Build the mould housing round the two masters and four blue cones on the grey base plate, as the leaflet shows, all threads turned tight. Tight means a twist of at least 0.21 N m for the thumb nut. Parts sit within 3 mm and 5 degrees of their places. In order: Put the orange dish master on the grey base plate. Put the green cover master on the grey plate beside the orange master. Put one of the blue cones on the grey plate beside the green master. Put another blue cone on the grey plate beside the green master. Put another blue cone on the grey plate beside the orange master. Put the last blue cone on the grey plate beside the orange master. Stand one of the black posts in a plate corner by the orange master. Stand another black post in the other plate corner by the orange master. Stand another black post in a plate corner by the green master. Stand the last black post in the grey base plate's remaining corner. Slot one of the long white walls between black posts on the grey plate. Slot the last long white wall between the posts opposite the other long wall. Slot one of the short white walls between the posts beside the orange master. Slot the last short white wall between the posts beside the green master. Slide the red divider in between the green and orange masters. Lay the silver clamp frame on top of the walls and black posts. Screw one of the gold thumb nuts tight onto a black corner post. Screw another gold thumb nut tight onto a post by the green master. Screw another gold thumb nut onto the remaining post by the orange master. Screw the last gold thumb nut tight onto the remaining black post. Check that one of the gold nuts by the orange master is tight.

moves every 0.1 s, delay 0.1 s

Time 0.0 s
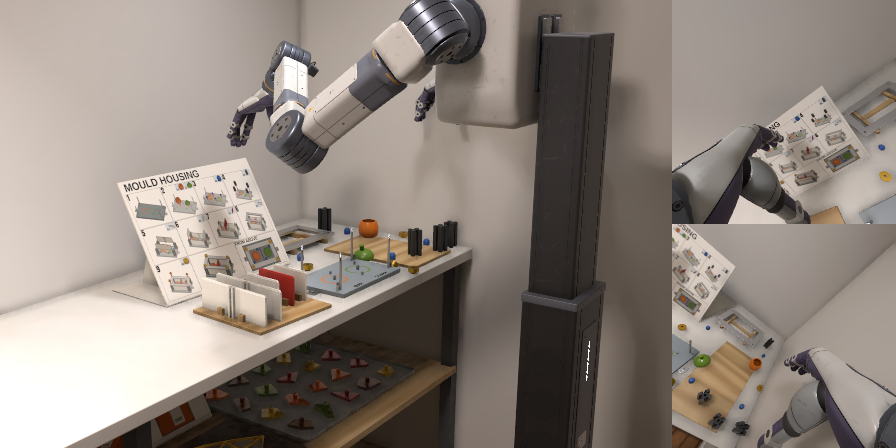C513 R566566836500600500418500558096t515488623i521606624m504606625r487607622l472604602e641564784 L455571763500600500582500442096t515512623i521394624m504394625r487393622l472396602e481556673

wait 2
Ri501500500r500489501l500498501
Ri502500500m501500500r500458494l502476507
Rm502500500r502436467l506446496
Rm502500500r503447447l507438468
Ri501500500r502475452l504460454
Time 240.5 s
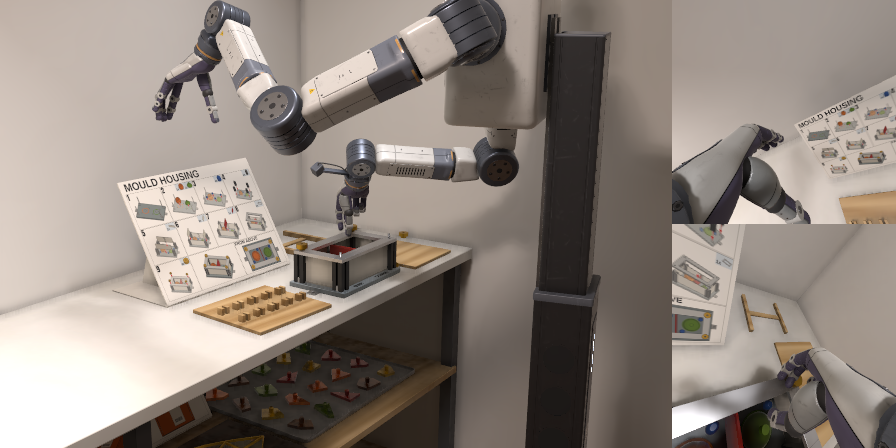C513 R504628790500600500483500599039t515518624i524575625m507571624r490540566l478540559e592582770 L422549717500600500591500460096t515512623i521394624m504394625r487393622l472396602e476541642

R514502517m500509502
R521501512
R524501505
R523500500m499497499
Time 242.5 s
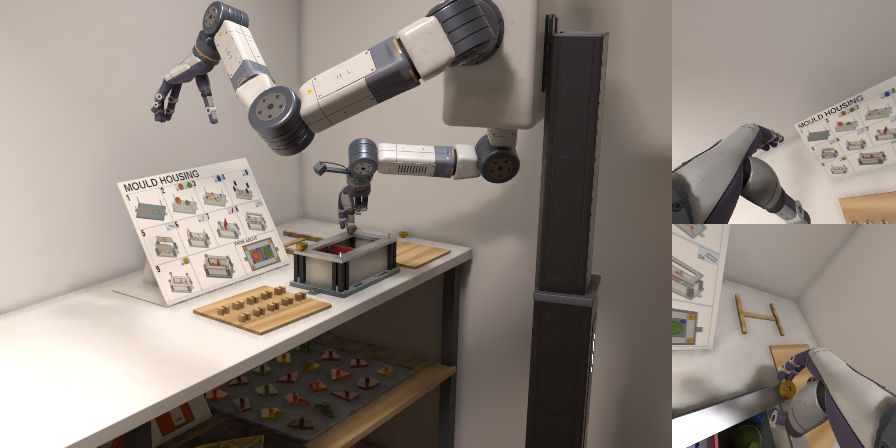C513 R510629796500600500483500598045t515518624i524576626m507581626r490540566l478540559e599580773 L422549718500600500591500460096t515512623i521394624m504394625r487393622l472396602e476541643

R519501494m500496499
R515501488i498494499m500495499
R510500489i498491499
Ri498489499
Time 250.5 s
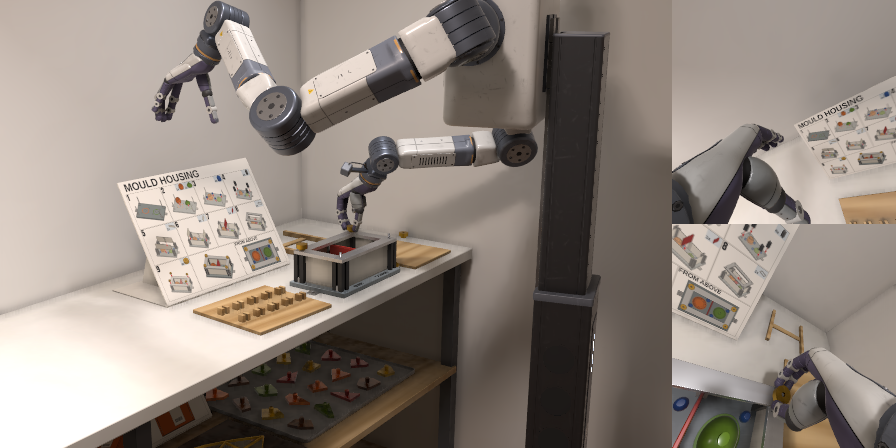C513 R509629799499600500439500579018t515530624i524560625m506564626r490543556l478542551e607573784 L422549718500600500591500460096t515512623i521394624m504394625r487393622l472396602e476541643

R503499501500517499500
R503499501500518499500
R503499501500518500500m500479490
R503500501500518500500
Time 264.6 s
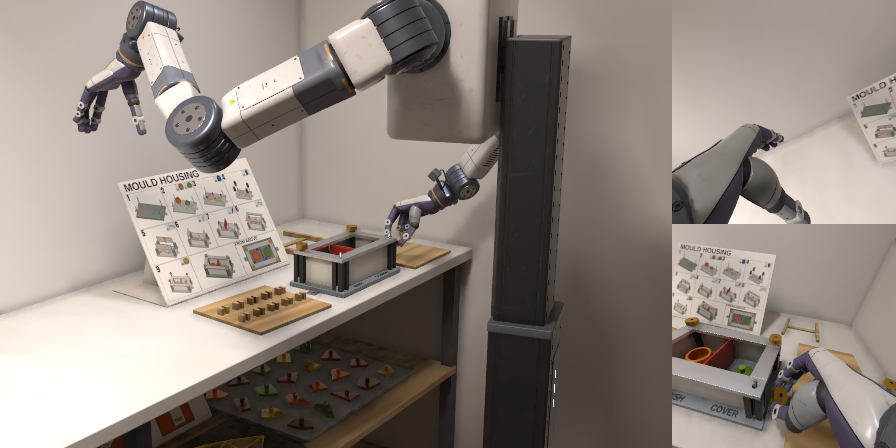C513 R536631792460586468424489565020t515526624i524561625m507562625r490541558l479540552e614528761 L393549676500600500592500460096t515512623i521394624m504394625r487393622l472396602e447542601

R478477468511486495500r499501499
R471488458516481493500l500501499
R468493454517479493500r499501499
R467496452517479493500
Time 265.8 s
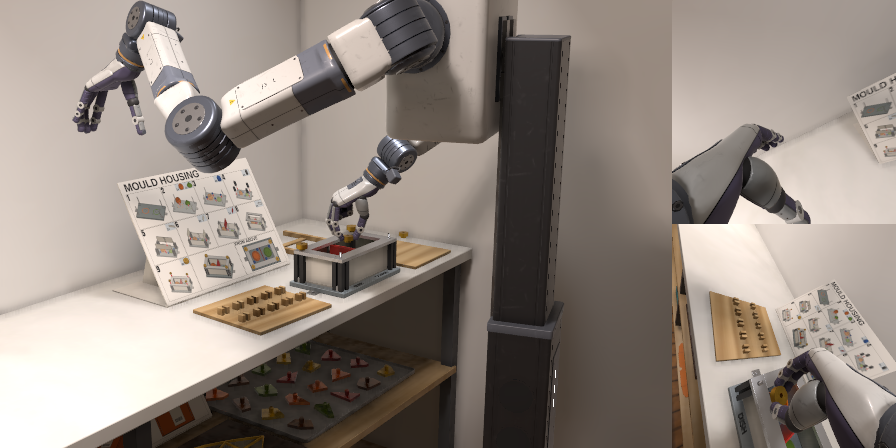C513 R503621742496599514401498487019t515527624i524560625m506562625r490542556l478541551e596538768 L393549676500600500592500460096t515512623i521394624m504394625r487393622l472396602e447542601

R496506494503497499500
R498502499
hold
R500500500499500500500
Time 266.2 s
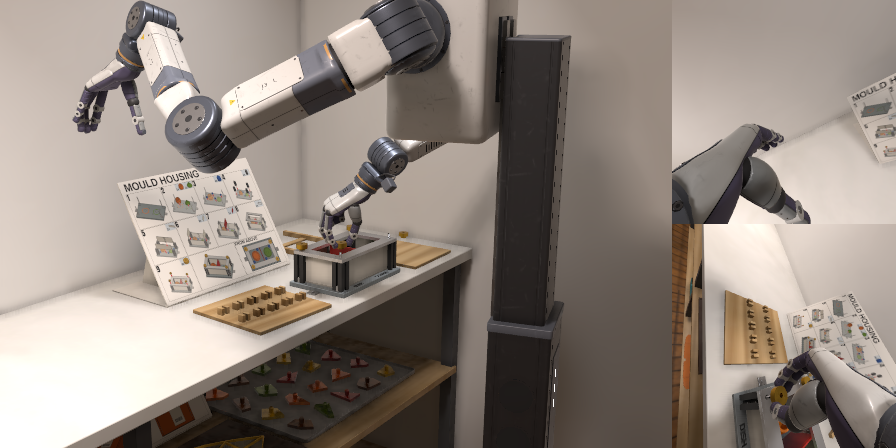C513 R502623740497598518402500483019t515527624i524560625m506562626r490542556l478541551e595541767 L393549676500600500592500460096t515512623i521394624m504394625r487393622l472396602e447541601

hold
hold
hold
R500502500
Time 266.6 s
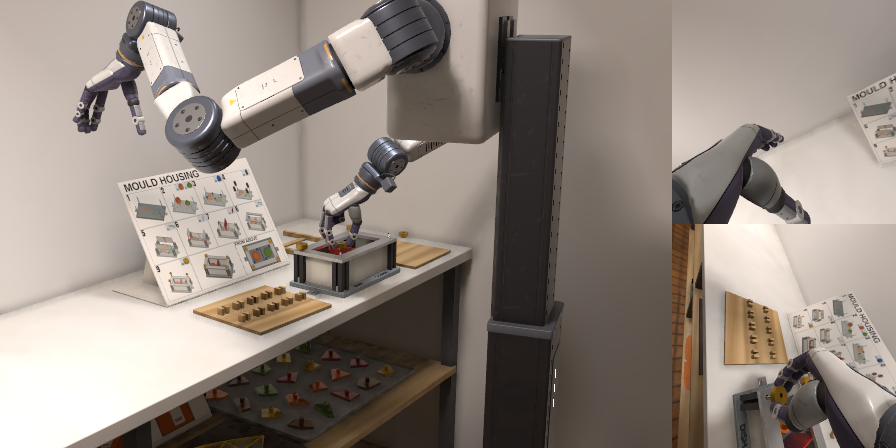C513 R502623740497598517402500483019t515527624i524560625m506562626r490542556l478541551e595540767 L393549676500600500592500460096t515512623i521394624m504394625r487393622l472396602e447542601

R500504500
R500505500
R500504500
R500505500
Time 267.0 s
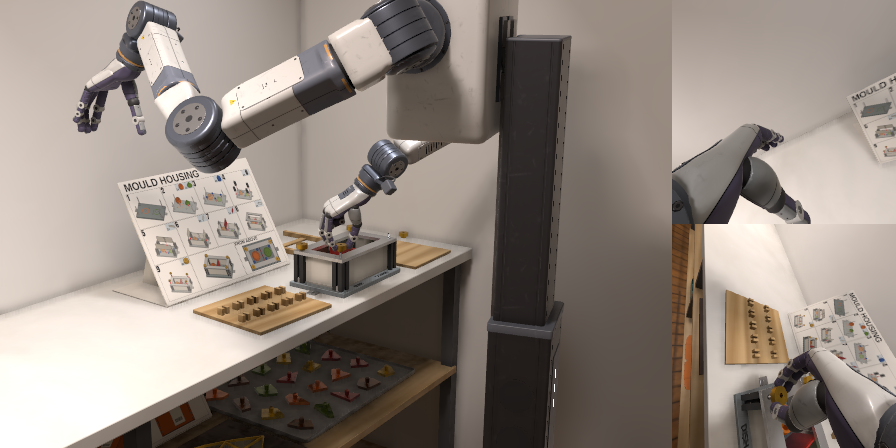C513 R502625740497599517402500483019t515527624i524560625m506562626r490542556l478541551e595542767 L393549676500600500592500460096t515512623i521394624m504394625r487393622l472396602e447542601

R500505500
R500505501
R500505500
R500504500
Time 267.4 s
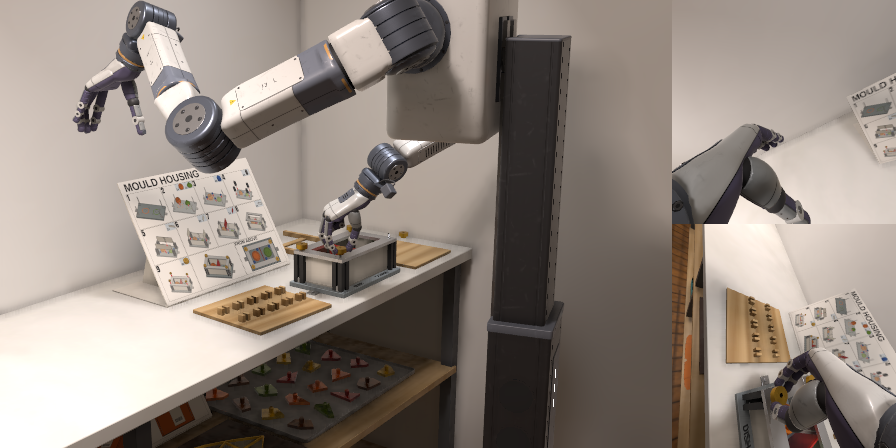C513 R501627740497599517402500483019t515527624i524560625m506562626r490542556l478541551e595543766 L393549676500600500592500460096t515512623i521394624m504394625r487393622l472396602e447542601

R500504500m500491496
hold
R500500500
hold
hold
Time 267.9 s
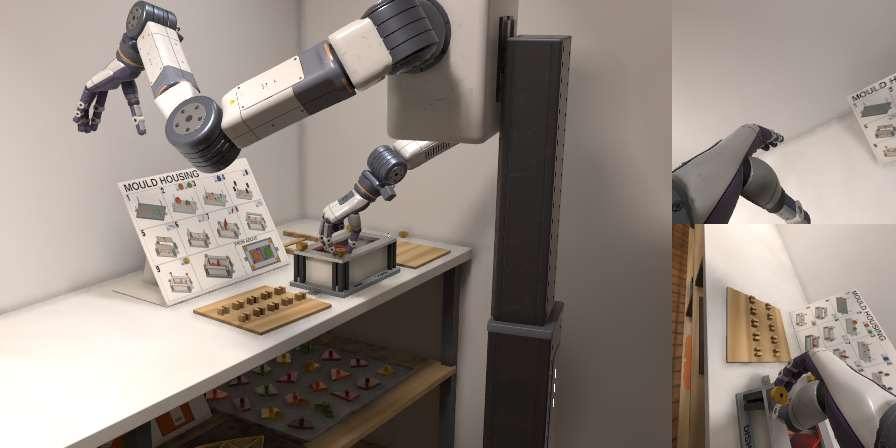C513 R501628740497599517401500483019t515527624i524560625m506562625r490542556l478541551e595544766 L393549676500600500592500460096t515512623i521394624m504394625r487393622l472396602e447542601

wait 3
R501499499t500511497i499497499m500492497
Rt500505499i499499500m500497499
Rt500499500i500501500m500501500
Rt500497500i500503500m500503500
Rt500495500i501504500m500504500
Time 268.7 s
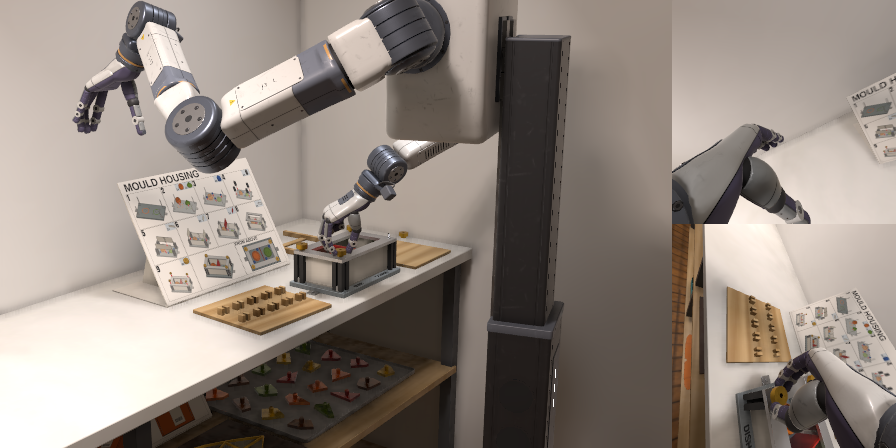C513 R501628740497599517402500483022t515526624i524562625m506563626r490542556l478541551e595543766 L393549676500600500592500460096t515512623i521394624m504394625r487393622l472396602e447542601

R500500500499501500500t500489500i500513500m500513499r500500503l500500502
R500501502494506500500t500494500r500499504l500499503
R500502504490512499500m500508500r501497504l501498506
R501502504489514499500r500499505l501498505
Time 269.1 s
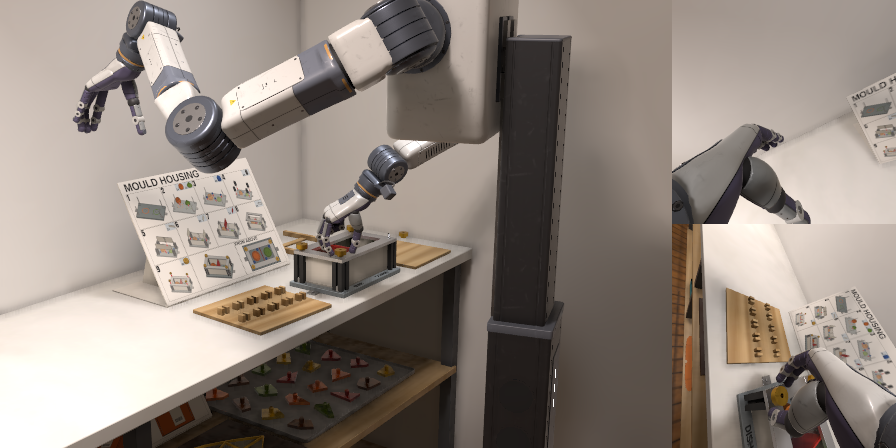C513 R502628740498599512401500488042t515517624i524573625m507575625r490542559l478541553e595543765 L393549676500600500592500460096t515512623i521394624m504394625r487393622l472396602e447542601

R502501502490512499500l500500503
R507500501494507500500r500500504l500500502
R512499502498503500500r500500502l500500502
R510499509r500500502
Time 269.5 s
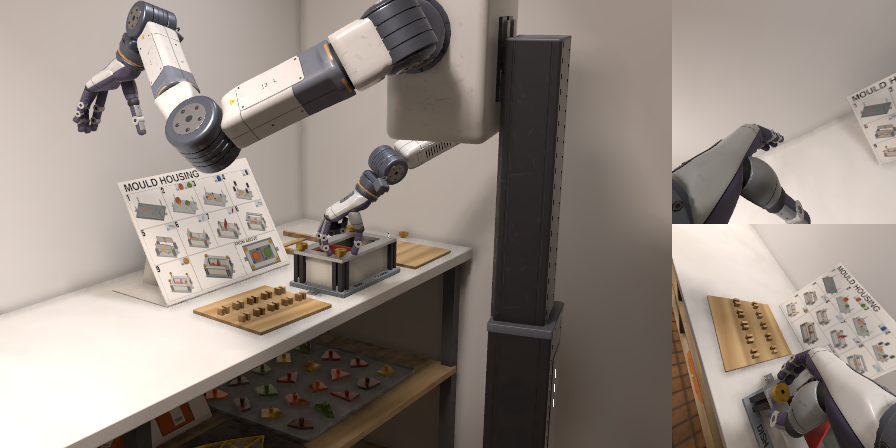C513 R504628740500600500400500503042t515518624i524575625m507576626r490540564l478540558e598542765 L393549676500600500592500460096t515512623i521394624m504394625r487393622l472396602e447542601

R507500516r500500502
R511501518m500498499
R517501512i498494500
R520501502i498492500
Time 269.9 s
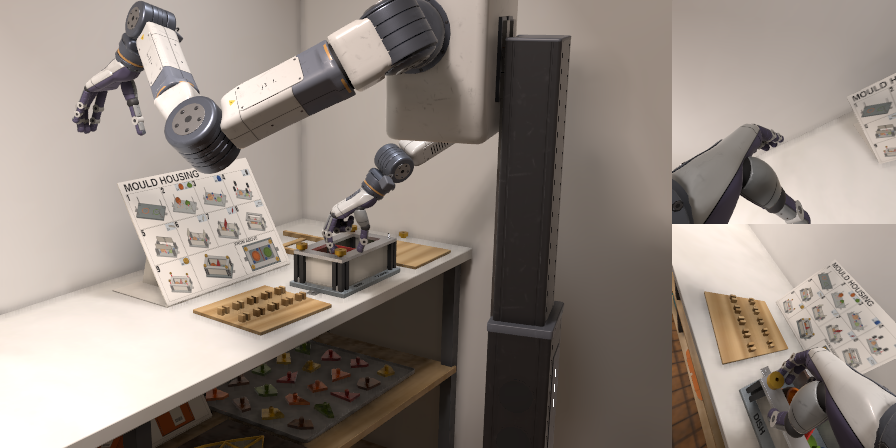C513 R507628746500600500400500503046t515518624i525582626m507575625r490540566l478539559e600536767 L393549676500600500592500460096t515512623i521394624m504394625r487393622l472396602e447542601

R519501492i499490499
R514501483i500490499
R507500477
R500500475i502499500
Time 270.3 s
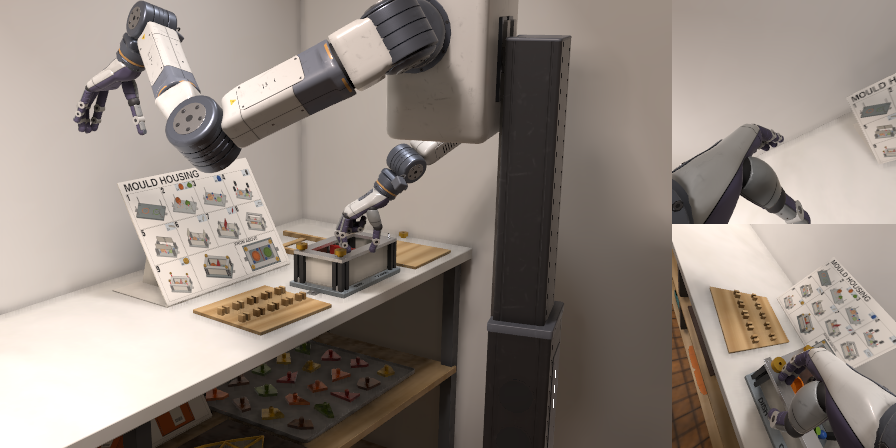C513 R514628743500600500400500503040t515518624i522571625m507575625r490540566l478539559e604536765 L393549677500600500591500460096t515512623i521394624m504394625r487393622l472396602e447542601

R496501477i501503500
R490502480i501504501m501505502
R484502487i500504501m501508503
R480502498m501510503
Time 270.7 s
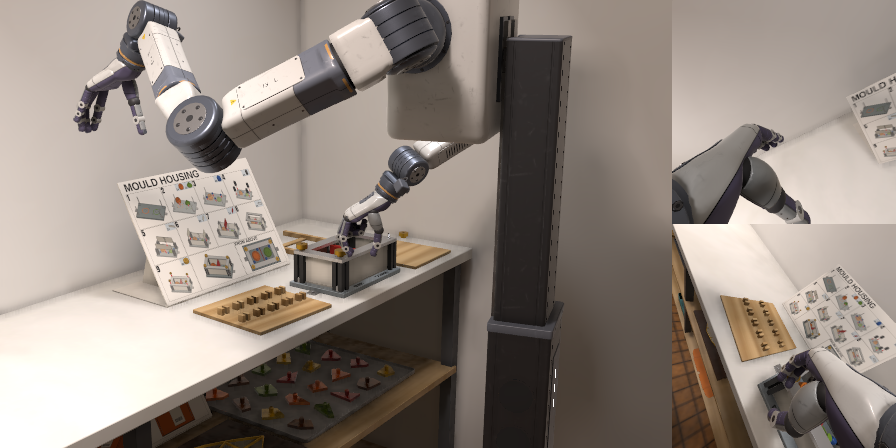C513 R512628735500600501400500503038t515518624i524574625m506569623r490540566l478539559e604542761 L393549676500600500592500460096t515512623i521394624m504394625r487393622l472396602e447542601

R481502509i500501500m501510503
R487501517m500509502
R493500523
R500500524
